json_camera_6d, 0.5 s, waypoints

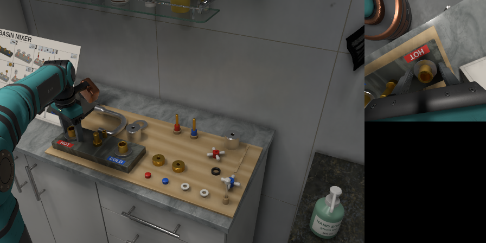R -369 40 1201, 1 81 58, -77 -36 53, 66. Base. Camera 779, -1 -81 -58
{"arm": {"position": [-0.369, 0.040, 1.201], "rotation": [-0.641, 0.453, -0.620, -0.768, -0.364, 0.528], "gripper": 0.066}, "base": [0.000, 0.000, 0.000]}

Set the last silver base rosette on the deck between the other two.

{"arm": {"position": [-0.311, -0.008, 1.197], "rotation": [-0.641, 0.456, -0.617, -0.768, -0.368, 0.524], "gripper": 0.071}, "base": [0.000, 0.000, 0.000]}
